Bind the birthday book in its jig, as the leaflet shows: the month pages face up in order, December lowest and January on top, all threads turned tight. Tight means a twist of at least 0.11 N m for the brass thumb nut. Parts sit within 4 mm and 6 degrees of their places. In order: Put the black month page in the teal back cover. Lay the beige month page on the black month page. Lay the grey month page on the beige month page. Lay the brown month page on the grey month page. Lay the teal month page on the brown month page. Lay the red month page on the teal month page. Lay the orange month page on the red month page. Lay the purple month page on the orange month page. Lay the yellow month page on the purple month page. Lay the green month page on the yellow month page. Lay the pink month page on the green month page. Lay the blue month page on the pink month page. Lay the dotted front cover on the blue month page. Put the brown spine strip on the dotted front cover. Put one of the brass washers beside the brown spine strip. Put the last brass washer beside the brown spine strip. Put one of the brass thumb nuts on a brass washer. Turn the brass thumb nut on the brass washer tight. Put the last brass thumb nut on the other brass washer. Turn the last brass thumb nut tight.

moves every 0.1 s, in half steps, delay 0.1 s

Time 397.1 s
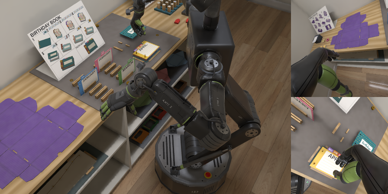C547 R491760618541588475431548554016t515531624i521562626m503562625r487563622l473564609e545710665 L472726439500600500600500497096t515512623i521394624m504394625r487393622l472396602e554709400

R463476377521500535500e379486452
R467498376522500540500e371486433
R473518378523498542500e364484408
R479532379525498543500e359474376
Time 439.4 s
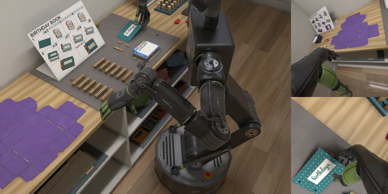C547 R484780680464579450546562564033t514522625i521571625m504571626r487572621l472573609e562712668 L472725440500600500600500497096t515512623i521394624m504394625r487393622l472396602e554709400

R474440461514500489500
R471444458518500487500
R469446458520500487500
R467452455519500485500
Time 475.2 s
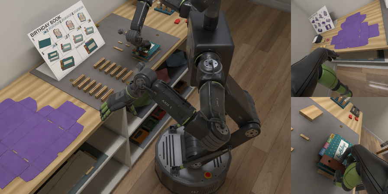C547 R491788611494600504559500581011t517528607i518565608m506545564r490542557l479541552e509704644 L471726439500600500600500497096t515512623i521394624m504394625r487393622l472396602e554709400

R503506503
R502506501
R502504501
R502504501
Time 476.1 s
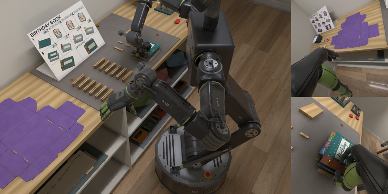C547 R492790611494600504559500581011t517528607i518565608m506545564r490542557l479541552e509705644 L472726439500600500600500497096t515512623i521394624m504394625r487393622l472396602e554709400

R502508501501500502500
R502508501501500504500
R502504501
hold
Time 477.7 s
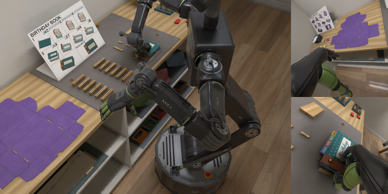C547 R491792611492600504559501581018t517523607i518569607m506545564r490542557l479541552e509706643 L472726439500600500600500497096t515512623i521394624m504394625r487393622l472396602e554709400

R510458517496502493500m500499502r500500502l500500502
R519440537494504486500m500499505
R536446571493508488500m500499507r500498506l500498505
R550462602496512493500m500500506r500499504e604490572
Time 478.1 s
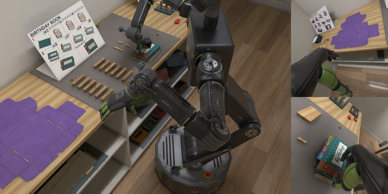C547 R494782616498600501561500579019t517523607i517570608m506544567r490542559l478541554e519701652 L471726439500600500600500497096t515512623i521394624m504394625r487393622l472396602e554709400

R558478617499514498500t500501500m500500505r500500504l500500503e624504574
R560486617500516500500r500500502l501500502e628522560
R560498617502516501500m500500502r500500502e632538549
R558508617502514499500r500500502e627552535
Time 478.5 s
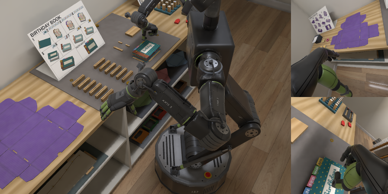C547 R506778641500600499569501572018t517524607i517570608m506543573r490541564l478540558e547706666 L472725439500600500600500497096t515512623i521394624m504394625r487393622l472396602e554709400

R558518617502514499500r500500502l500500501
R556528610502514499500l500500501
R544540586504512499500r500499501e560520503
R527544556e523502500
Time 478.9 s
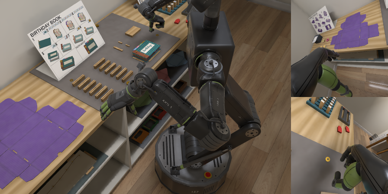C547 R517782662500600498575501566018t517524607i517570608m506544574r490541566l479539559e565714668 L472725439500600500600500497096t515512623i521394624m504394625r487393622l472396602e554709400

R511530526502502501500
hold
hold
hold
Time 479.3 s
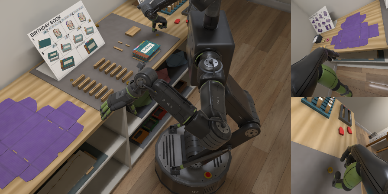C547 R520789669500600499577500563018t517524607i517570608m506544574r490540566l479539559e569714668 L472725439500600500600500497096t515512623i521394624m504394625r487393622l472396602e554708400

R499498502
hold
R498510499
R492532498
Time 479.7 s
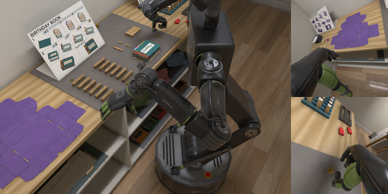C547 R520789669500600500577500563018t517524607i517570608m506544574r490540566l479539559e568714668 L472725439500600500600500497096t515512623i521394624m504394625r487393622l472396602e554708400

R490542499
R492538500
R496530499
R500522500
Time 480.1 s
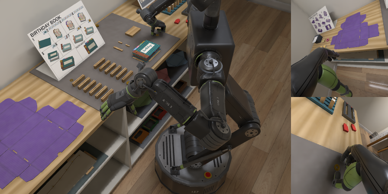C547 R518798669500600500577500563018t517524607i517570608m506544574r490540566l479539559e562713668 L472725439500600500600500497096t515512623i521394624m504394625r487393622l472396602e554708400

R501514498
hold
Rt500499500i500499501
hold
Ri499499501
Rt500504500i500496501
Ri500496501
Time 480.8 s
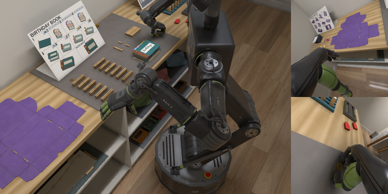C547 R518799669500600500577500563017t517524606i517570607m506544574r490540566l479539559e561712668 L472725439500600500600500497096t515512623i521394624m504394625r487393622l472396602e554708400

Ri500496501
Rt500503500i500496500
Ri500496500
Rt500497501i501496501
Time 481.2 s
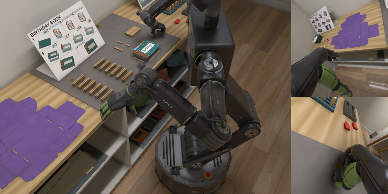C547 R518799669500600500577500563011t517529606i518565607m506544574r490540566l479539559e560712668 L472725439500600500600500497096t515512623i521394624m504394625r487393622l472396602e554708400

Rt500496500i500496501
Ri500496501
R500502500500500500500i500496501
Ri501496501
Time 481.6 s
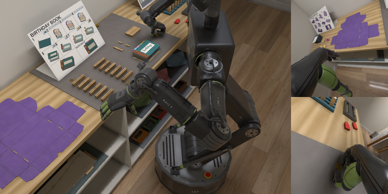C547 R519799669500600500578500563012t517526606i518561607m506544574r490540566l479539559e561712668 L472725439500600500600500497096t515512623i521394624m504394625r487393622l472396602e554708400

Ri501496500
Ri501496500
Ri500496500
Ri500496501
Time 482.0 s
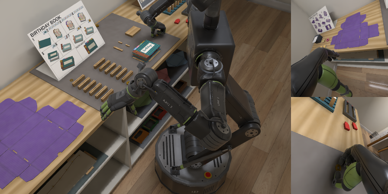C547 R519799669500600500578500563010t517525606i519557607m506544574r490540566l479539559e560712668 L472725439500600500600500497096t515512623i521394624m504394625r487393622l472396602e554708400

Ri500496501
Ri500496501
Rt500501500i499500500
Rt500504499i500499499m500500499r500500498l500500499
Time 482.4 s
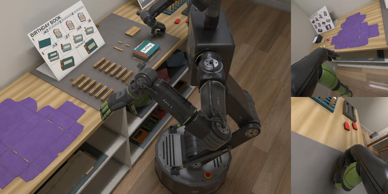C547 R519799669500600500578500563009t517524606i519554608m506544574r490540566l479539559e561712668 L472725439500600500600500497096t515512623i521394624m504394625r487393622l472396602e554708400

Rt500505499i500498498m500500497r500500497l501500497
hold
R502498501m500500497r500500497
R502492501i501495498m500500497r500500497l500500498
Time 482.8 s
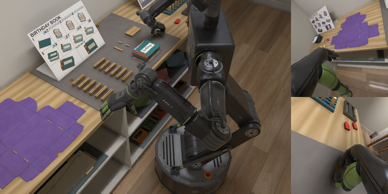C547 R518799669500600500577500563008t517527607i519556608m506544571r490540563l479539557e561713668 L472725439500600500600500497096t515512623i521394624m504394625r487393622l472396602e554708400

R502484501m500500497l500500498
R500478500t500501499i501495498m500500497r500500497l500500498
R500470500t500500499i501496499m500500497r500501498l500501498
R500458500m500500499l500501499
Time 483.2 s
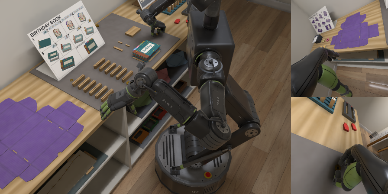C547 R518796669500600500577500563008t517527607i519556608m506544568r490540560l479539554e563713668 L472725439500600500600500497096t515512623i521394624m504394625r487393622l472396602e554708400

R502460501i501496498l500501500
Ri500497498m500500501r500501501
R500494500
hold
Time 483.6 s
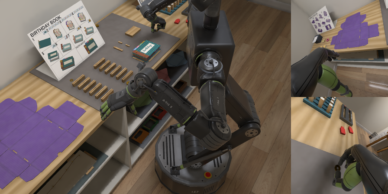C547 R519790669500600500577500563008t517526607i519555608m506544567r490541560l478541554e566713668 L472725439500600500600500497096t515512623i521394624m504394625r487393622l472396602e554708400

hold
hold
R501500498
R499500498
R499500498
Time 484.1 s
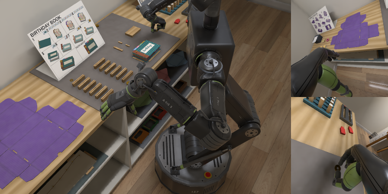C547 R518790669500600500577500563008t517526607i519556608m506544567r490541560l478541554e566713668 L472725439500600500600500497096t515512623i521394624m504394625r487393622l472396602e554708400

hold
hold
R495472490
R485446473
R467444442
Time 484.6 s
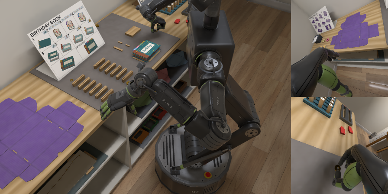C547 R518788668500600500577500563008t517526607i519556608m506544567r490541560l478541554e566713668 L472725440500600500600500497096t515512623i521394624m504394625r487393622l472396602e554708400

R448456414
R436470398i501496498
R435482394t500502499r500500499
R436496392i501496497m500500499l500500499
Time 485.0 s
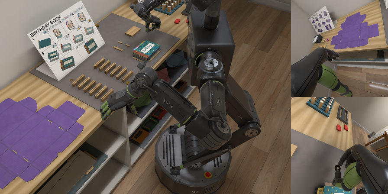C547 R506778649500600501577500563008t517526607i519555608m506544567r490541560l478541554e545707665 L472725439500600500600500497096t515512623i521394624m504394625r487393622l472396602e554708400

R436506392t500504498i501494497m500501498r500501498
R435516394e385490444
R438522397m500501498r499501498l500501499e392498435
R453528420i501494497e420508446
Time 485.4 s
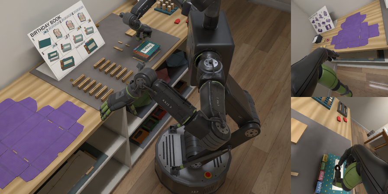C547 R492780626501600501577499563008t517527607i519556609m506545566r490542559l478541553e520706653 L472726439500600500600500497096t515512623i521394624m504394625r487393622l472396602e554708400

R468534445498500501500e446512457
R485524473
hold
hold
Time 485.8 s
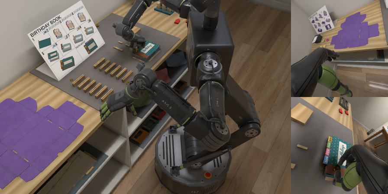C547 R486785615500600501578499563008t517528607i519556609m506545565r489542558l478542552e512707647 L471726439500600500600500497096t515512623i521394624m504394625r487393622l472396602e554709400

hold
R502500501
hold
R502502501
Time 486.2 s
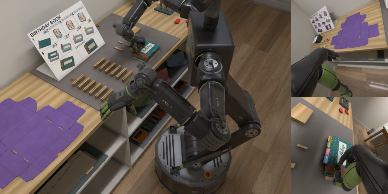C547 R486785615500600500578500563008t517528607i519556609m506545565r489542558l478542552e512707647 L472726439500600500600500497096t515512623i521394624m504394625r487393622l472396602e554709400

R502508501
R502512501
R501510502
R501504502
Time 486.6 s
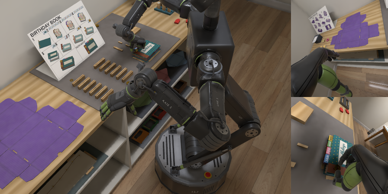C547 R486787615500600500578500563008t517528607i519556609m506545565r489542558l478542552e512708647 L472726439500600500600500497096t515512623i521394624m504394625r487393622l472396602e554709400

hold
hold
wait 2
R504498501
hold
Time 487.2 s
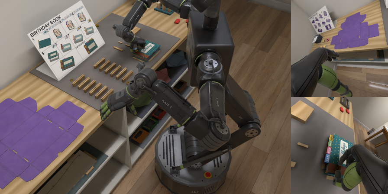C547 R486788615500600500578500563008t517528607i519556609m506545565r489542558l478542552e512709647 L472726439500600500600500497096t515512623i521394624m504394625r487393622l472396602e554709400

hold
hold
R499500502
R499502502
R502504501
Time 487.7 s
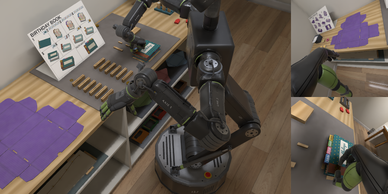C547 R486788616500600500578500563008t517528607i519556609m506545565r489542558l478542552e512709647 L472726439500600500600500497096t515512623i521394624m504394625r487393622l472396602e554709400

R502506501
R502508501
R502508501t499502498i501493496
R502508501
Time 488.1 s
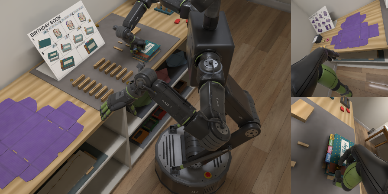C547 R486790615500600500578500563008t517528607i519556609m506545565r489542558l478542552e512709646 L472726439500600500600500497096t515512623i521394624m504394625r487393622l472396602e554709400

R502506501
R502504501
hold
hold
Ri501495497
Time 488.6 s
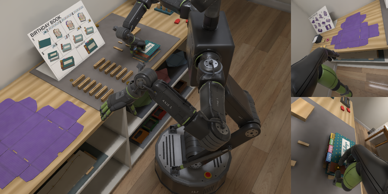C547 R486791615500600500578500563008t517527607i519556608m506545565r490542558l477542552e511710646 L472726439500600500600500497096t515512623i521394624m504394625r487393622l472396602e554709400

Rt500501499i500498499
Rt500499500i500501500l499500500
Rt500496501i500503500
Rt499494500i499505500
Rt498491500i498516500m500500502r500500502l501498503
Rt498490500i498517499m500500506r501497504l501499503
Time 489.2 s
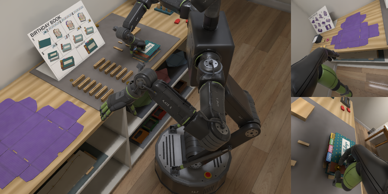C547 R486791615500600500578500563014t516523607i518559608m506545565r489542557l477542552e511710646 L472726439500600500600500497096t515512623i521394624m504394625r487393622l472396602e554709400

Rt500499499i498515499r501497504l502498505
R503496503t502505500i500502500m500500506r500499503
R503482503t502507499i501497500m500499504r500500502l501499503
R502462501i501495501m500499503r500500502
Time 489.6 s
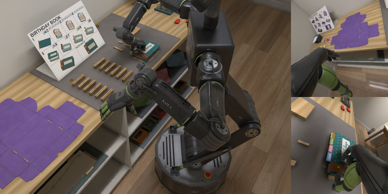C547 R486790616500600500578500563023t516521607i517574607m506545571r490540562l478539557e512710647 L472726439500600500600500497096t515512623i521394624m504394625r487393622l472396602e554709400

R500426500m500499502r500500502l500500502
R502400501r500500502e513440506
R504428501r500500502e510448503
R502474501r500500502e499478496
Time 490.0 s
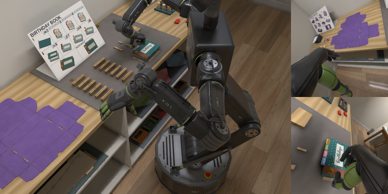C547 R486774615499600500577500563018t517524606i517570608m506543574r490540564l478539559e514700648 L472725439500600500600500497096t515512623i521394624m504394625r487393622l472396602e554708400

Rl501500500
hold
hold
hold
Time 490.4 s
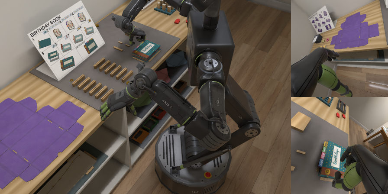C547 R486773615500600500578500563018t517524606i517570608m506543574r490540566l479539560e514700648 L471726439500600500600500497096t515512623i521394624m504394625r487393622l472396602e554708400

B502502502
B509509507
R500498500 B519518515
B528527523
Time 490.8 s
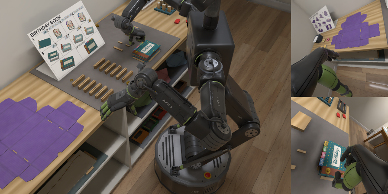C547 R483773613500600500577500564018t517524606i517570608m506543574r490540566l479539560e508700643 L472725437500600499600500499096t515512623i521394624m504394625r487393622l472396602e553708396

B535535529
B540540533
B543543536
B544544537
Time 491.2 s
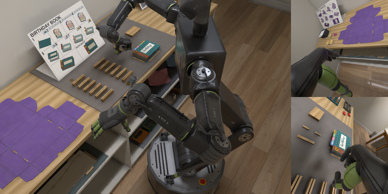C547 R459773588500600500570500571018t517524606i517570608m506543574r490540566l479539560e480700619 L464726411500600500600500508096t515512623i521394624m504394625r487393622l472396602e550708378

B542542535
B538538532
B532533527
B525525521
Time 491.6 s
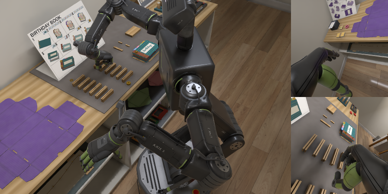C547 R436773557500600500563499578018t517524606i517570608m506543574r490540566l479539560e456700593 L459726382500600500598500518096t515512623i521394624m504394625r487393622l472396602e548708360

B516515513
B507506506
hold
hold
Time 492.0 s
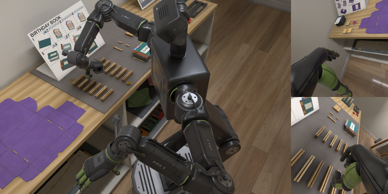C547 R430773547500600500560500580018t517524606i517570608m506543574r490540566l479539560e450700587 L458726373500600500598500521096t515512623i521394624m504394625r487393622l472396602e548708355

hold
hold
hold
hold
